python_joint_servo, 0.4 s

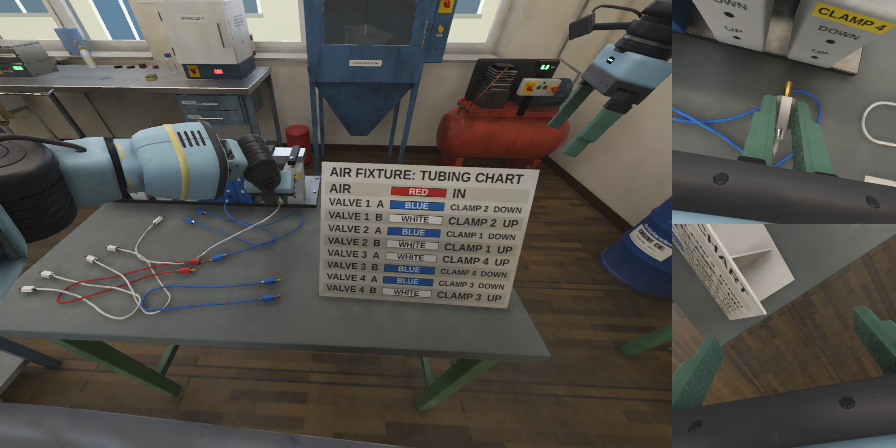R joints 132 35 -93 45 105 -104 -60, 621 -363 1189, 6 17 -98, 95 -31 0, 110. L joints 118 29 -112 76 74 -54 59, 690 209 951, 50 2 -86, 5 -100 1, 15. Torso joints 452. Base. Head 5 44. Camera 168 7 1370, 72 6 -69, 9 -100 0
right.servo_j([2.311, 0.612, -1.624, 0.777, 1.833, -1.811, -1.042])
right.gripper.move(0.110)
left.servo_j([2.061, 0.506, -1.962, 1.323, 1.299, -0.948, 1.030])
left.gripper.move(0.015)
torso.move(0.452)
base.move(0.000, 0.000, 0.000)
head.move(0.087, 0.768)

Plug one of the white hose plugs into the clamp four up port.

right.servo_j([2.311, 0.613, -1.623, 0.779, 1.833, -1.811, -1.041])
left.servo_j([1.971, 0.383, -1.957, 1.157, 1.288, -0.900, 1.020])
left.gripper.move(0.000)
head.move(0.089, 0.766)
